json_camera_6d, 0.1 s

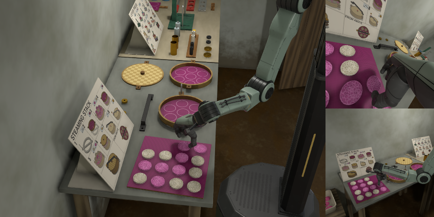R 97 143 1763, 1 80 60, -57 -50 66, 40, tips 19 15 141, 20 96 142, 8 53 90, -13 48 80. Base. Camera 1214, 0 -80 -60
{"arm": {"position": [0.097, 0.143, 1.763], "rotation": [-0.825, 0.346, -0.447, -0.565, -0.495, 0.660], "gripper": 0.040, "thumb": [0.019, 0.015, 0.141], "index": [0.020, 0.096, 0.142], "middle": [0.008, 0.053, 0.090], "ring": [-0.013, 0.048, 0.080]}, "base": [0.000, 0.000, 0.000]}

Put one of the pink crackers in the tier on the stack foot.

{"arm": {"position": [0.097, 0.146, 1.765], "rotation": [-0.824, 0.344, -0.450, -0.566, -0.489, 0.664], "gripper": 0.041, "thumb": [0.019, 0.015, 0.141], "index": [0.020, 0.097, 0.142], "middle": [0.008, 0.053, 0.090], "ring": [-0.013, 0.048, 0.080]}, "base": [0.000, 0.000, 0.000]}
